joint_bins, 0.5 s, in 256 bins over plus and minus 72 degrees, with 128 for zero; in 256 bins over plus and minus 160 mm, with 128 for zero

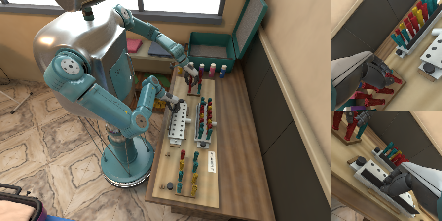R joints 46 5 -92 99 0 -96 92, 372 46 865, 9 -3 -100, 100 -2 10, 0, tips 16 39 124, 21 52 126, 4 54 125. L joints 31 54 -49 115 30 -62 43, 453 246 910, 0 1 -100, -98 19 0, 13, tips 16 -33 124, 21 -60 125, 4 -60 125. Torso joints 387. Base. Camera 454 -644 1628, -12 66 -74, 98 17 -1

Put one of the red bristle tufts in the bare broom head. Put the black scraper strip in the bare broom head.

127 129 128 127 127 130 129 2 126 115 132 129 137 131 128 133 130 128 128 128 128 128 128 128 0 128 128 128 128 128 128 128 128 128 128 128 128 128
